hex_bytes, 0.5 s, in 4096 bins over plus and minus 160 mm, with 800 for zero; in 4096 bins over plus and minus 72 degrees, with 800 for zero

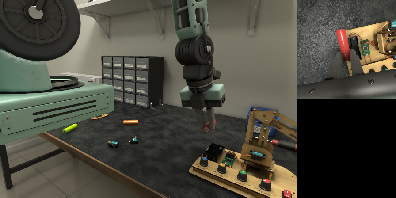R 180 189 481, 28 96 9, 78 -17 -60, 17. Camera 1041, 0 22 97, 100 -2 0

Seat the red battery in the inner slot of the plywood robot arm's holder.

7278FA80A8076F17D5FFF
